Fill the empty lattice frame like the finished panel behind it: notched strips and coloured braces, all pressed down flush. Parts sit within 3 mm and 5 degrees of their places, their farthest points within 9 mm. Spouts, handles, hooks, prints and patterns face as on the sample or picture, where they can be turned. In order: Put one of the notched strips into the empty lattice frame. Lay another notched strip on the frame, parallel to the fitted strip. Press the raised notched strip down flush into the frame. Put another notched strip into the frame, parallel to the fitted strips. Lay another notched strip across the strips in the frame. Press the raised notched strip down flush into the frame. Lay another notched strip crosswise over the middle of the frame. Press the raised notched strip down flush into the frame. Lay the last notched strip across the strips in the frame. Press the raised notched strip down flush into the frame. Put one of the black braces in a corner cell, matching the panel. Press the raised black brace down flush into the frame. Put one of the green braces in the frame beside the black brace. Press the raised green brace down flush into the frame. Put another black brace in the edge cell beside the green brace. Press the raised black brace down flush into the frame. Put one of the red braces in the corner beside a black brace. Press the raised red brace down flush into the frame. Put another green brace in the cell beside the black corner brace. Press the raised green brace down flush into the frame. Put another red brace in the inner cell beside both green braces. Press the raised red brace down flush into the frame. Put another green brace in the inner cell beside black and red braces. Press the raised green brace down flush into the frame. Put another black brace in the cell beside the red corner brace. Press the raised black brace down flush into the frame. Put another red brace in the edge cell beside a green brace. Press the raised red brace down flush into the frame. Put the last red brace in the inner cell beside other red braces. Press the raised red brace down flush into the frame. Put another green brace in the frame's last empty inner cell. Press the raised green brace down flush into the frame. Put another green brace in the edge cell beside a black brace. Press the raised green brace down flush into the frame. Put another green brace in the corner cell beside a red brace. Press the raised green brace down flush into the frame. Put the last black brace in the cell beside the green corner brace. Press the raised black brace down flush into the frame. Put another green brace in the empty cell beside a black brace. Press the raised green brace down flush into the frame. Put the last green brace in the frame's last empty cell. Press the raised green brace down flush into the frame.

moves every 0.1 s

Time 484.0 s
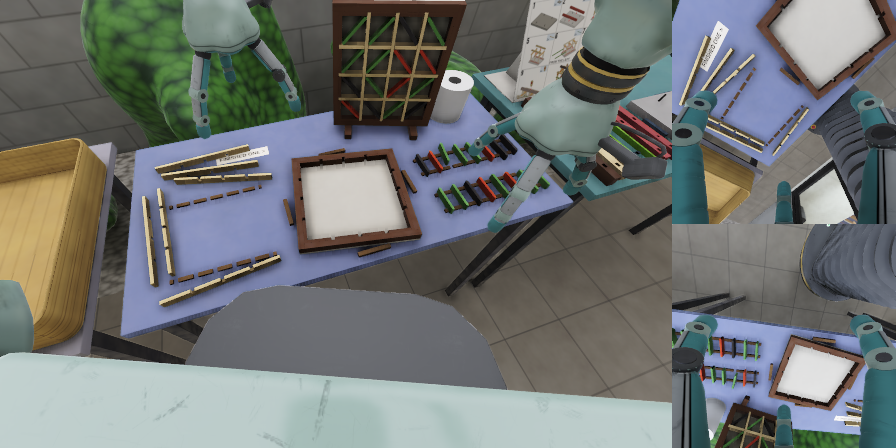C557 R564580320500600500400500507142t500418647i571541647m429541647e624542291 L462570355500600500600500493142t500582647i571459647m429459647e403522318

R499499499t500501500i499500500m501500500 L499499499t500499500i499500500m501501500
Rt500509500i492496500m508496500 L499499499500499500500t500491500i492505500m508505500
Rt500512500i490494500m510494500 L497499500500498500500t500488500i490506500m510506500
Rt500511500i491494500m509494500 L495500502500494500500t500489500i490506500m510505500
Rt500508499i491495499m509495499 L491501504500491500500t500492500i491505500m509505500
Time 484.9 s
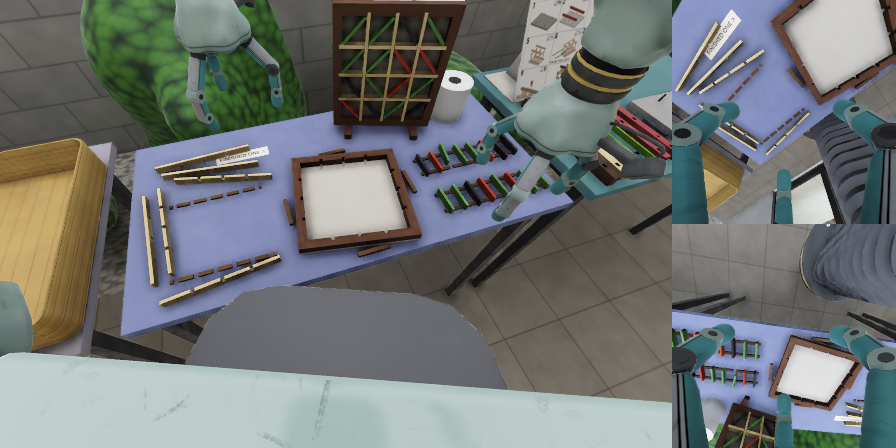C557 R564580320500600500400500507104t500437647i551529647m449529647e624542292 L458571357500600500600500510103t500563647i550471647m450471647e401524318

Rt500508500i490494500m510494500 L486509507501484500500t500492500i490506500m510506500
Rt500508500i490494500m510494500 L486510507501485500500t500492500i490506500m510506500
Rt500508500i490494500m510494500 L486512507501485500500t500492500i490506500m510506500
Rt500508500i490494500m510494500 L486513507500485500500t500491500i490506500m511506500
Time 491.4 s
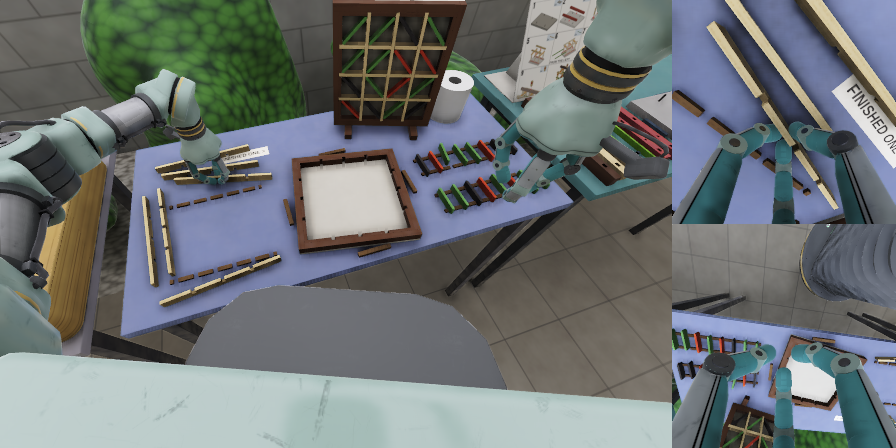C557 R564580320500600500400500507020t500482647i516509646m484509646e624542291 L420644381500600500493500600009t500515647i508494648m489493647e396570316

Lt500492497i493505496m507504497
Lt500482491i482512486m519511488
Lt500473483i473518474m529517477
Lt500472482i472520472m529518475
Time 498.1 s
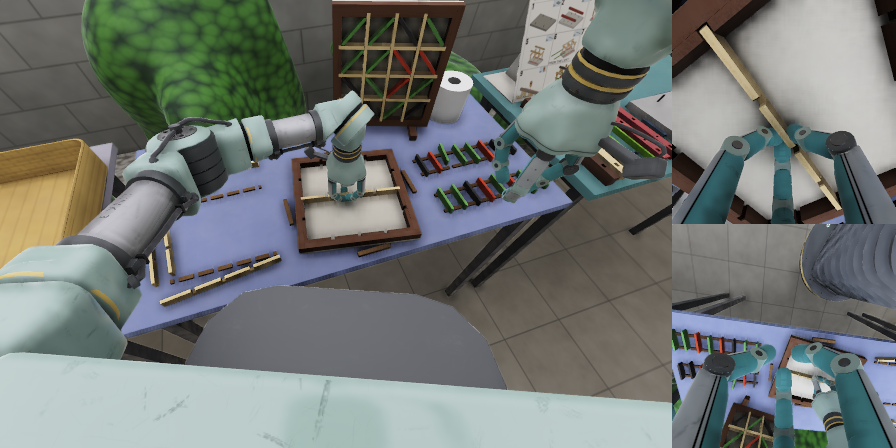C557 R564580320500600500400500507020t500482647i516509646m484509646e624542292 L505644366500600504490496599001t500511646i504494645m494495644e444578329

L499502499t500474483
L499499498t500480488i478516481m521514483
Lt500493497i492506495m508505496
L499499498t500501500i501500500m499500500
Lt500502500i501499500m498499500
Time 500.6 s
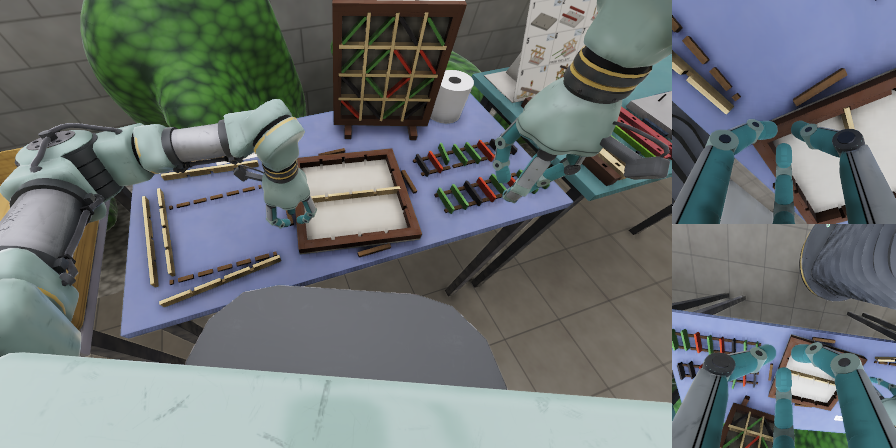C557 R564580320500600500400500507020t500482647i516509646m484509646e624542291 L473632339500600503475497597019t500518647i515491647m485491646e407574321

L442499451499492500500
L442500451499493500500
L442504451499492500500
L442508452499493500500
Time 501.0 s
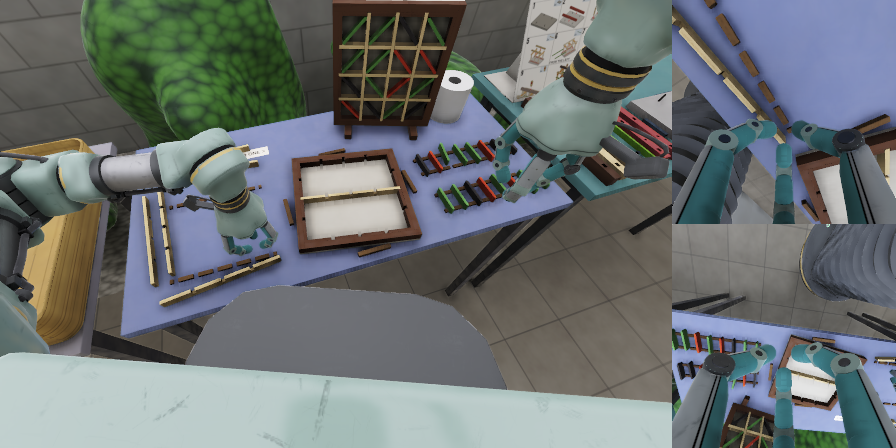C557 R564580320500600500400500507020t500482647i516509646m484509646e624542291 L454633323500600502467498594020t500518647i515491647m484491646e388575309

L444511453499493500500
L448512456499493500500
L459511464499494500500
L471508474499496500500
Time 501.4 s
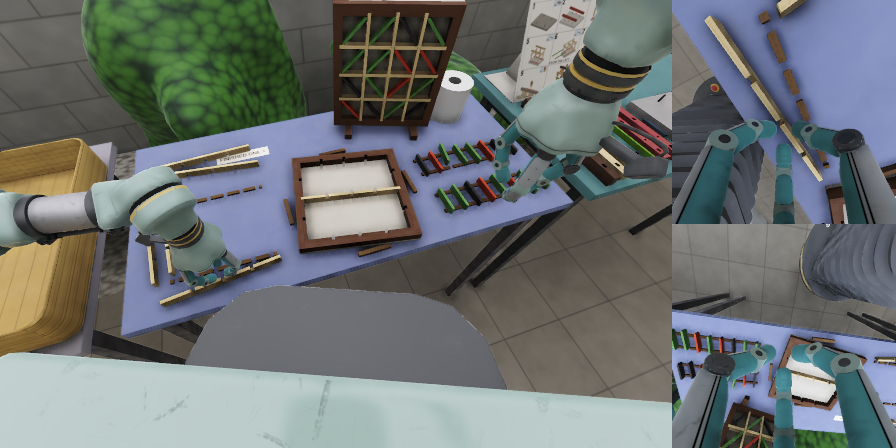C557 R564580320500600500400500507020t500482647i516509646m484509646e625542292 L438637310500600501460499592020t500518647i515491647m484491646e372574291

L484504486
hold
L498500498
hold
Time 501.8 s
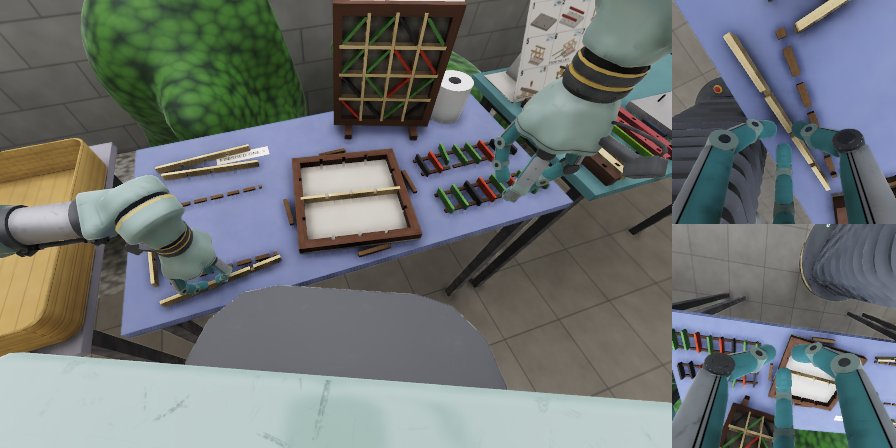C557 R564580320500600500400500507020t500482647i516509646m484509646e624542292 L435638308500600500459500591020t500518647i515491647m484491646e369573286

hold
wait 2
L501499499
hold
L502499499
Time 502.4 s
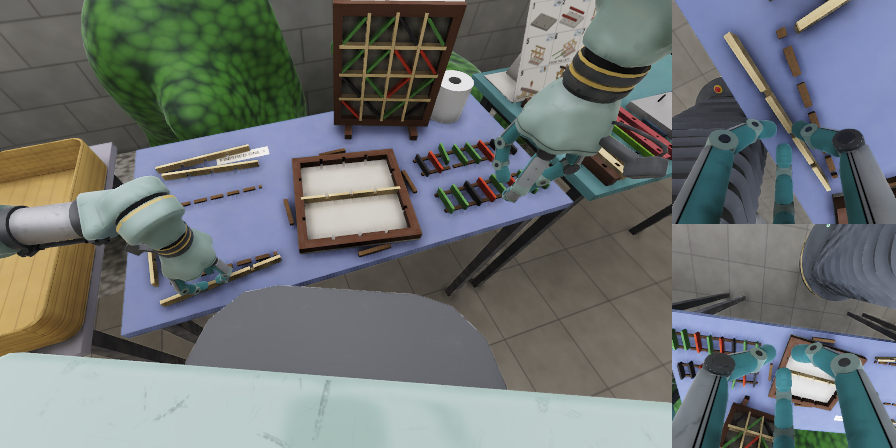C557 R564580320500600500400500507020t500482647i516509646m484509646e624542292 L435638308500600500459500591020t500518647i515491647m484491646e369573286

hold
L501499499
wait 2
L500504500
L501509500
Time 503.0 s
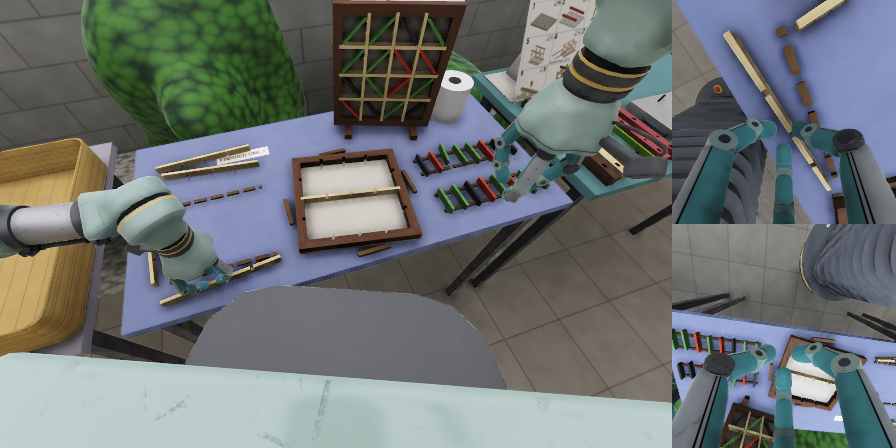C557 R564580320500600500400500507020t500482647i516509646m484509646e624542292 L435638308500600500459500591020t500518647i515491647m484491646e369573286

L501514499499499500500
L501515499
L500513499
L500510499
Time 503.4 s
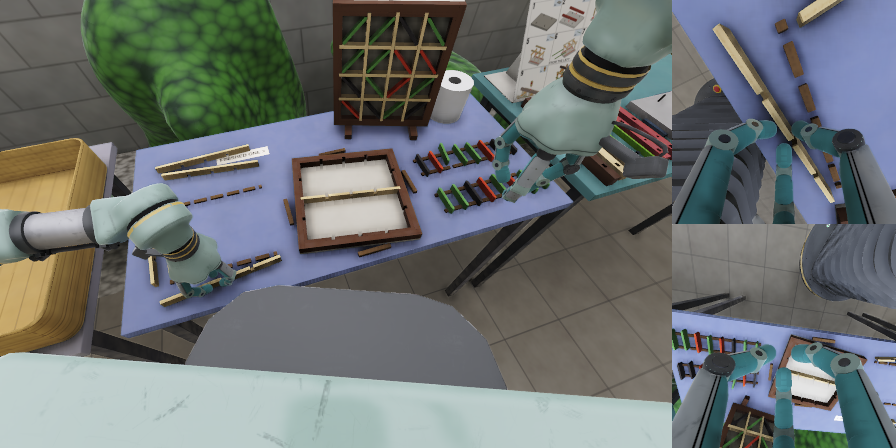C557 R564580320500600500400500507020t500482647i516509646m484509646e624542292 L436643308500600499458501591020t500518647i515491647m484491646e370576286

hold
hold
hold
Lt500495500i496502500m503502500
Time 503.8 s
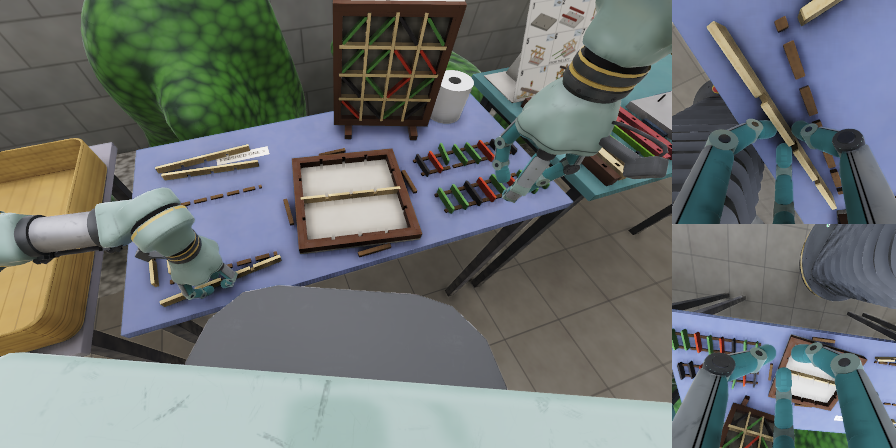C557 R564580320500600500400500507020t500482647i516509646m484509646e624542292 L435644308500600499458500591020t500518647i515491647m484491646e370576286

Lm504502500
L500499499t500495500i495503500m504502500
Lt500495500i495503500m504502500
Lt500499500i499501500m504503500
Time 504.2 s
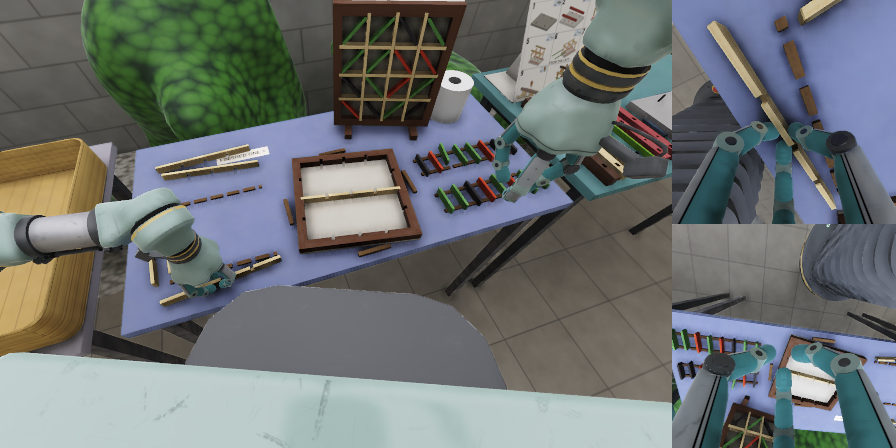C557 R564580320500600500400500507020t500482647i516509646m484509646e624542292 L435644308500600500458500591011t500513648i511493648m488493647e370576286

Lt500490494i488508492m512507493
Lt500480488i477514482m522514483
Lt500472481i470519473m528518474
Li475518477m523517478
